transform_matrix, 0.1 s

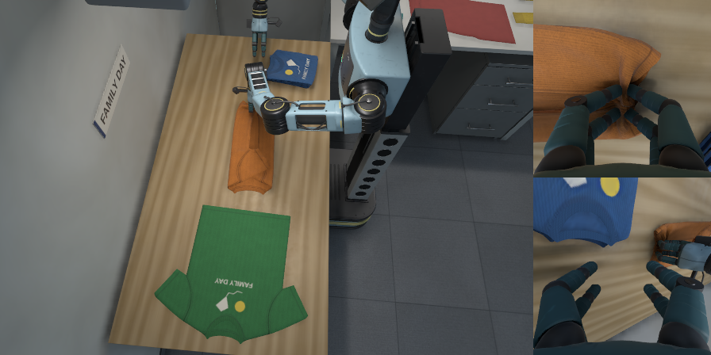R 432 -274 910, -1 47 -88, -2 88 47, 64, tips 18 -40 131, 19 40 131, -19 40 131, -19 -40 131. L 432 -58 796, 0 0 -100, 2 -100 0, 2, tips 19 11 129, 19 -7 127, -19 -8 128, -19 9 128. Base. Camera 327 878 2039, 3 -44 -90, -100 -6 0
right matrix: -1.000 -0.021 -0.009 0.432 -0.023 0.882 0.471 -0.274 -0.002 0.471 -0.882 0.910; gripper: 0.064; thumb: 0.018 -0.040 0.131; index: 0.019 0.040 0.131; middle: -0.019 0.040 0.131; ring: -0.019 -0.040 0.131
left matrix: 1.000 0.018 0.000 0.432 0.018 -1.000 0.000 -0.058 0.000 0.000 -1.000 0.796; gripper: 0.002; thumb: 0.019 0.011 0.129; index: 0.019 -0.007 0.127; middle: -0.019 -0.008 0.128; ring: -0.019 0.009 0.128
base: 0.000 0.000 0.000

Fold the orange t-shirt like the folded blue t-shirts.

right matrix: -1.000 -0.021 -0.010 0.432 -0.023 0.882 0.471 -0.274 -0.001 0.471 -0.882 0.910
left matrix: 1.000 0.018 -0.001 0.433 0.018 -1.000 0.002 -0.055 -0.001 -0.002 -1.000 0.794; gripper: 0.000; thumb: 0.019 -0.008 0.118; index: 0.019 0.020 0.109; middle: -0.019 0.021 0.109; ring: -0.019 -0.021 0.108
